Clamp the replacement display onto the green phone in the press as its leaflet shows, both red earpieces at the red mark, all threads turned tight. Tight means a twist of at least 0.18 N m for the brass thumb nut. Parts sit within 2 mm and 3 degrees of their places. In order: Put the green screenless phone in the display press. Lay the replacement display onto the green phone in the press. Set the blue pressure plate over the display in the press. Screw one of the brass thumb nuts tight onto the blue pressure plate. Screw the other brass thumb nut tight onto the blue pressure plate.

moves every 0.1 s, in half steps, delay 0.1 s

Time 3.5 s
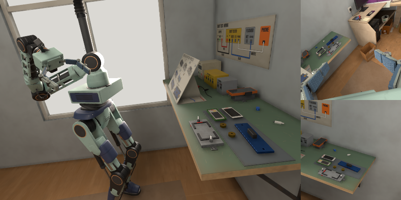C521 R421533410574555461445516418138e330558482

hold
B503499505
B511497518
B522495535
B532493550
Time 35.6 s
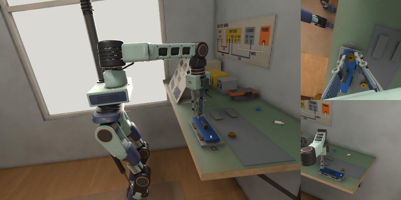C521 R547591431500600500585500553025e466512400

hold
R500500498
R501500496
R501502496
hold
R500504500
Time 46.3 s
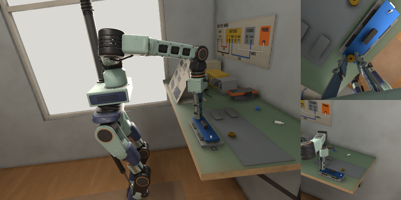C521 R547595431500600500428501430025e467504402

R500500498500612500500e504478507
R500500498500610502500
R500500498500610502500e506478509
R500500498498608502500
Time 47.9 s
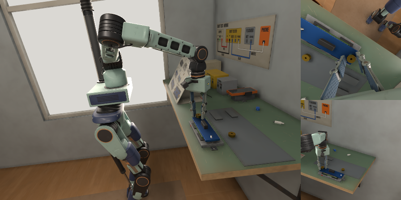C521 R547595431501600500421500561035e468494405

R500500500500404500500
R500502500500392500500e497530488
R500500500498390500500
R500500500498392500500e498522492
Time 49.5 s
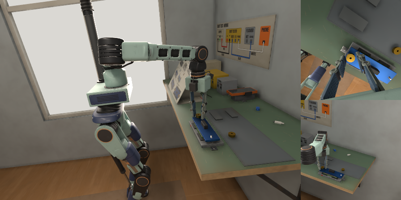C521 R547595431500600500587500451035e466512400

R500500500500392500500e500512498
R500500500500390500500
R500500500500390500500e500512498
R500500500498392498500
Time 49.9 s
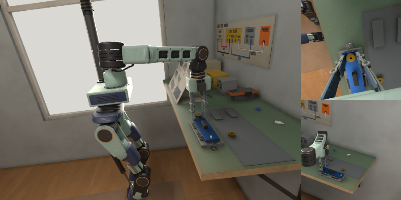C521 R547595431500600500595500532035e466514399

R500500500500390498500e502512500
R500500500500390500500
R500500500500392500500e500514498
R500500500498392500500
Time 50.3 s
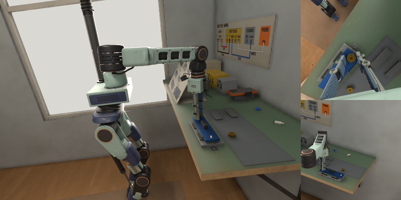C521 R547595431501600500540500592035e465517399

R500502500498408500500
R500500500500450500500
hold
R500500500
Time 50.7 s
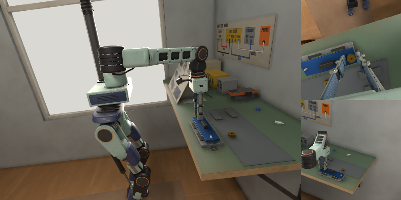C521 R547595431500600500498500600035e465517399

hold
R500500500500500500486
hold
hold
hold
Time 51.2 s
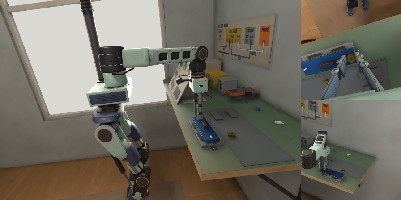C521 R547595431500600500498500600026e466517399

hold
hold
R500500498500518500495e500504500
R499500496500560500500
R499500496500596500500e502496502
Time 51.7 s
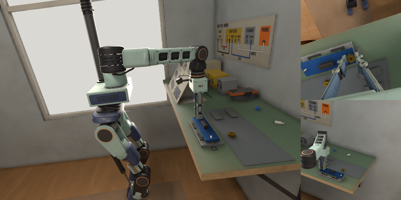C521 R547595431500600501509499600025e465517399

R499500496498608500500
R499500496500610500500e502494502
R499500496500612500500
R499500496500612502500e505490503
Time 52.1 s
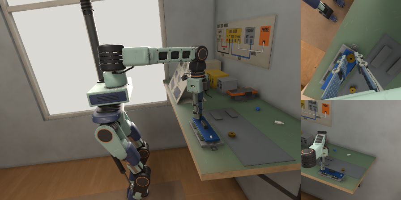C521 R547595431501600500578499562025e466515399

R500500498500612502500
R500500498500610500500e500490502
R500500498498612500500
R500500498500612502500e500486502
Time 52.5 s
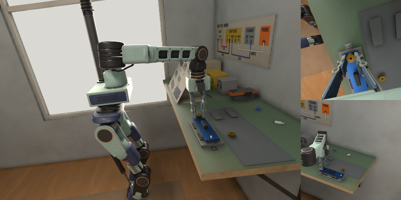C521 R547595431501600500598499483025e466512400

R499500496500610500500e500490502
R499500496500610500500
R500500498500610500500e503486503
R500500498500610502500
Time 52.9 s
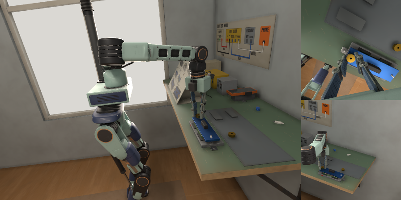C521 R547595431501600500553500415025e466510400

R500500498500608502500e503486503
R499500496500608500500
R499500496500610500500e501484504
R499500496500610500500
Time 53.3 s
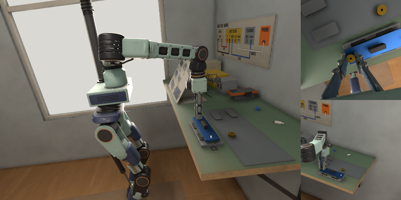C521 R547595431500600500472500404025e467506401

R499500496500608500500e503484505
R499502496500610500500
R499502496500610500500e501480506
R499502496500610502500
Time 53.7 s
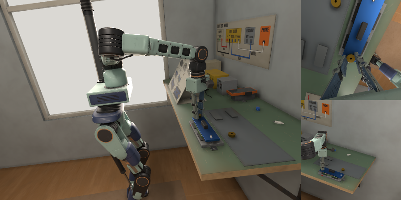C521 R547595431501600500410501456025e467502402

R499502496500610502500e504480507
R499502496500610500500
R499502496500610502500e506478509
R499502496498592502500
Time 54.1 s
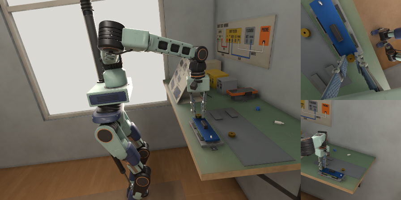C521 R547595431501600501407501538025e468497404

R499502496498550502500
R499502496500514500500
R499502496500502500500
hold
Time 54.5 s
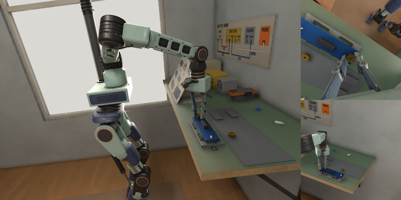C521 R547595431501600500424500565025e469495405

R500500500
hold
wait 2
R500500500500500500510
hold
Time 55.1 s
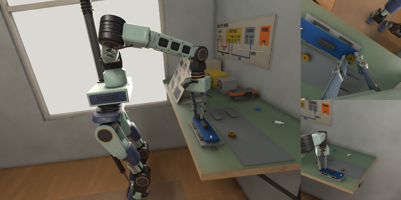C521 R547595431500600500424500565025e469495405

hold
hold
R500500500500488500500
R500500498500448500500
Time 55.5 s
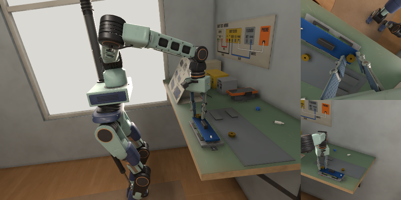C521 R547595431501600500424500565035e469495405

R499502496500410500500e496522491
R500502498500394500500e495528489
R500500500500390500500
R500500500498390498500e496522493
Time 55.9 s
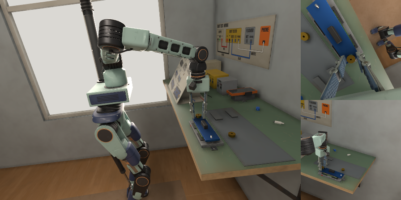C521 R547595431500600501400500503035e468500403

R500500502498390498500
R500500500500392500500e496520493
R500500500500390500500
R500500500500390500500e499522494
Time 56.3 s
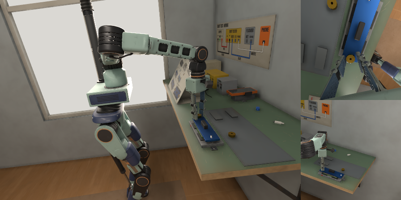C521 R547595431500600500431500428035e467504402

R500500500500392500500
R500500500500392500500e499516496
R500500500500392500500e497518495
R500502500500390500500
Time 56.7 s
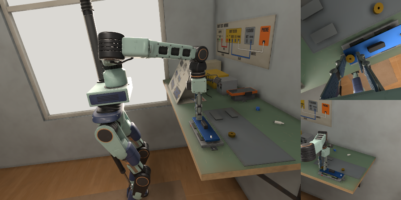C521 R547595431500600500507500400035e467508401

R500500500500390498500e497516497
R500500500500392498500
R500500500498390500500e499518496
R500500500498390500500
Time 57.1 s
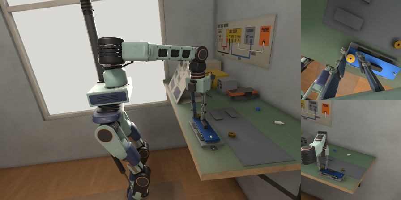C521 R547595431500600500579500439035e466512400

R500500502500390500500
R500500500500390500500e500512498
R500500500500392500500
R502500500500392500500e500514498
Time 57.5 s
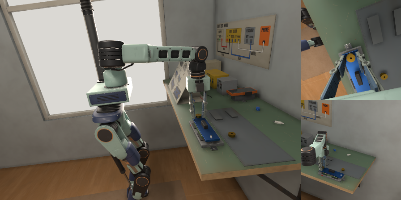C521 R547595431500600500598500518035e466514399

R500500500500390500500
R500500500500390500500e502512500
R500500500498392500500
R500500500500390500500e502510500
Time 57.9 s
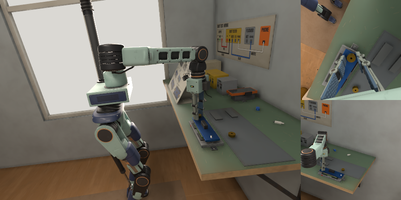C521 R547595431500600500552500585035e466516399

R500500500500400500500
R500500500500442500500
hold
hold
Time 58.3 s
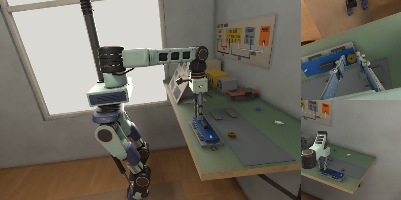C521 R547595431500600500498500600035e466517399

R500500500500500500486
hold
hold
hold
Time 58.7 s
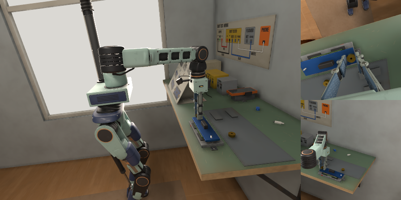C521 R547595431500600500497500600026e466517399

hold
R500500498500530500495e500502500
R499500496500576500500
R499500496500602500500e502494502
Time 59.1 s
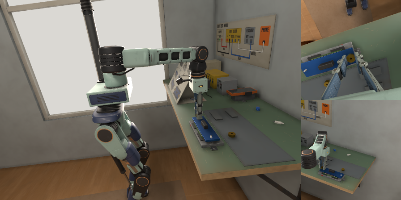C521 R547595431500600500515500599025e466516399

R500500498500608500500
R500500498500612500500e498492500
R500500498500610500500
R500502498500610500500e498492500
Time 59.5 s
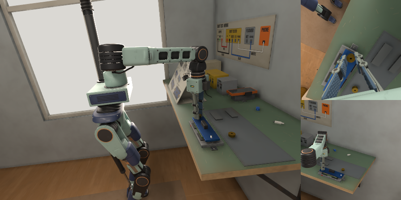C521 R547595431501600500583499556025e466514399

R500502498500610500500
R500502498500610502500e502492502
R500502498500610502500
R500502498500608500500e500488502
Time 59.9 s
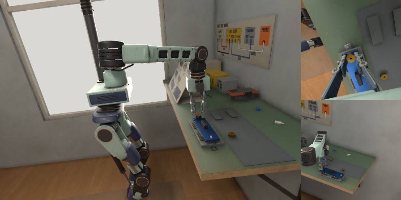C521 R547595431500600500597500476025e466512400

R500502498500608500500
R500502498500612500500e500490502
R500502498500610500500
R500502498500610502500e503486503
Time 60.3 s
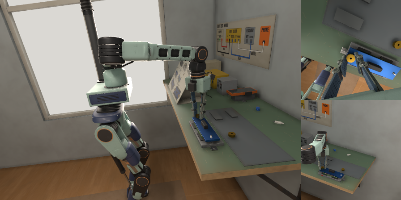C521 R547595431501600500548499412025e466509400

R500502498500610502500
R500502498500610500500e498486502
R499502496500610500500
R499502496500610500500e501484504
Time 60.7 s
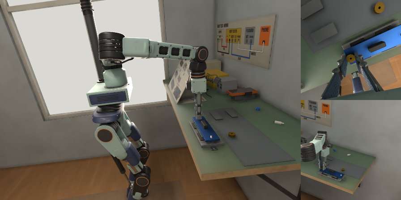C521 R547595431500600500467500406025e467506401

R499502496500610500500
R499502496500610500500e501480506
R499502496500610500500
R499502496500610500500e501482506
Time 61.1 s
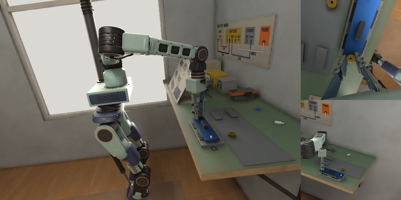C521 R547595431500600500408500462025e467501403

R499502496500610500500
R499502496500610502500e506480509
R499502496500608502500
R499502496500580502500e506484507
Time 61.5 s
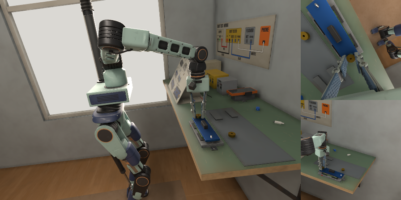C521 R547595431501600500410500543025e468497404

R499502496500538502500
hold
hold
R500500500500500500500
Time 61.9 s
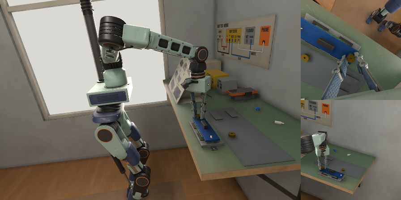C521 R547595431500600500425500566025e469496405

hold
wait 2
R500500500500500500510
hold
hold
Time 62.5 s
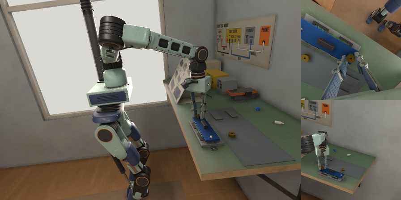C521 R547595431500600500425500566035e469496405

R500500500
R500500500500494500500
R500500498500456500500
R500502498498414500500e496520491
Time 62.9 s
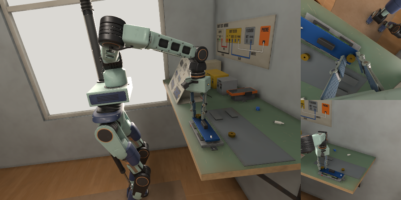C521 R547595431500600500416500555035e468496405

R500502498498394500500
R500500498500392500500e494524491
R500500500500390500500
R500500500500390500500e496522493
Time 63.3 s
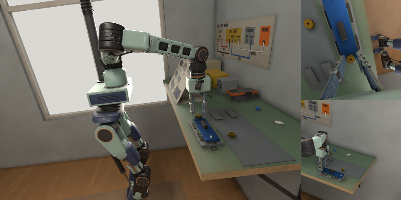C521 R547595431500600500403500476035e468501403

R500500502500390500500
R500500500500390500500e496520493
R500500500500390498500
R500502500500392500500e497520495
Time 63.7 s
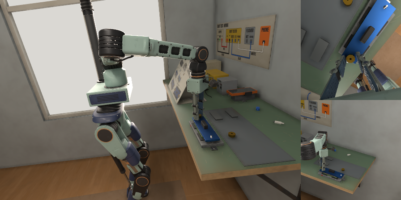C521 R547595431500600500454500411035e467505401

R500500500500392500500
R500500500500390500500e499516496
R500500498500390498500
R500500500500392498500e497516497
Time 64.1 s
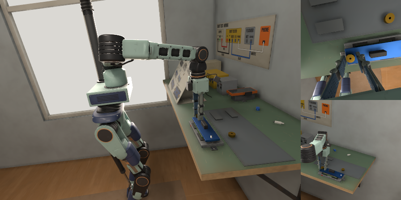C521 R547595431500600500534500406035e466509400

R500500502500390500500
R500500500498390500500e502516498
R500500500498390500500
R500500500500392500500e500512498
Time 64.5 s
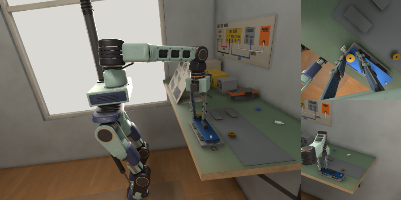C521 R547595431500600500593500463035e466512400

R500500500500392500500
R500500500500390500500e500514498
R500500500500390500500
R500502500500390500500e500514498
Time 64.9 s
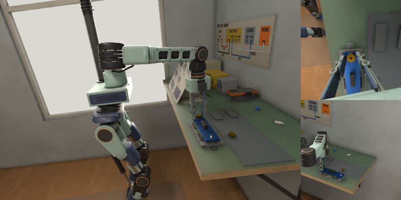C521 R547595431500600500590500544035e466515399

R500500500500392500500
R500500500500392500500e502510500
R500500500500390500500
R500500500500396500500e502510500
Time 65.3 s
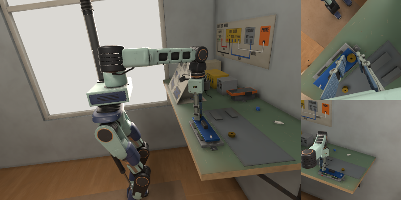C521 R547595431500600500527500596035e466517399

R500500500498434500500
R500500500500476500500
R500500500500496500500
hold
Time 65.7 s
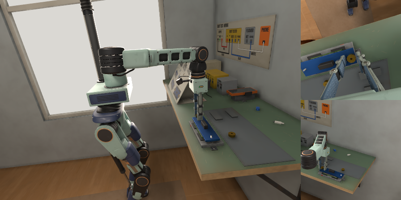C521 R547595431500600500498500600035e466518399

R500500500500500500482
hold
hold
hold
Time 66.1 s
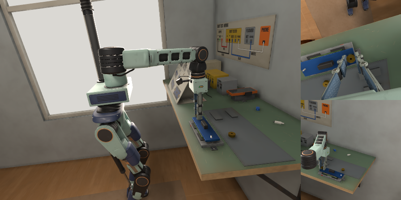C521 R547595431500600501497499600026e466518399

hold
hold
R500500498498506500490
R500500498498540500500
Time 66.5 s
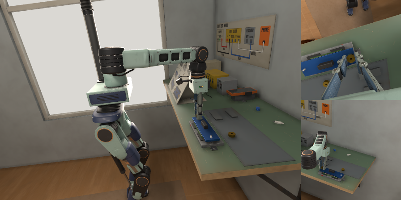C521 R547595431500600500499500600025e466517399

R499500496500578500500e498492500
R499500496500596500500e498494500
R499500496500602500500e498494500
R499500496500602500500
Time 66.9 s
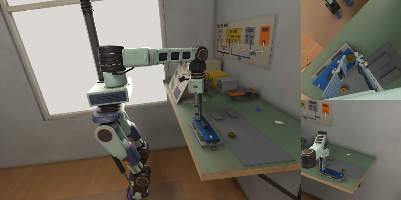C521 R547595431501600500561499580025e466516399

R499500496500604500500e502494502
R499500496500602500500
R499500496500602502500e502492502
R499500496500602502500
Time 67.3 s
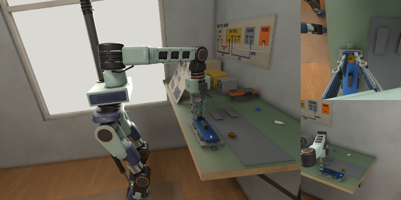C521 R547595431501600500599499515025e466514399

R499500496500604500500e500490502
R499500496500604500500
R499500496500602502500e500488502
R499500496500602502500
